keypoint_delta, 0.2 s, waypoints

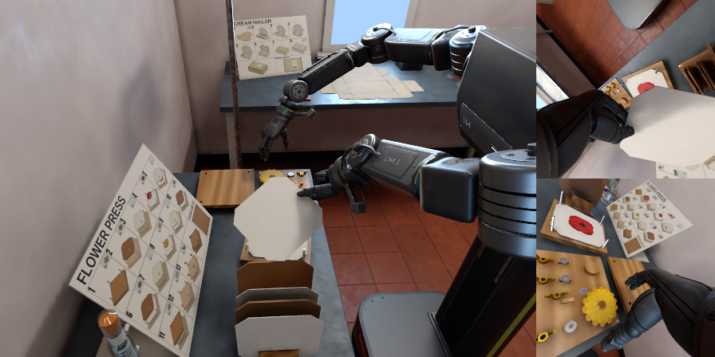R 22 629 957, 0 100 0, -74 0 -67, 81, tips 12 -11 103, 20 89 104, 5 90 105, -8 34 55, -18 33 50. L 75 498 587, -88 43 19, -46 -67 -59, 0, tips 12 -35 104, 20 -42 105, 5 -45 106, -9 -36 47, -18 -35 43. Base. Camera 736, 0 61 79, 100 0 0

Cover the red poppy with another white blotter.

R500500500t500500500m500500500r500500499l500500500 L516548525500469540499475531t505480491i498507497m499513492r500501499l500500500 B500500500
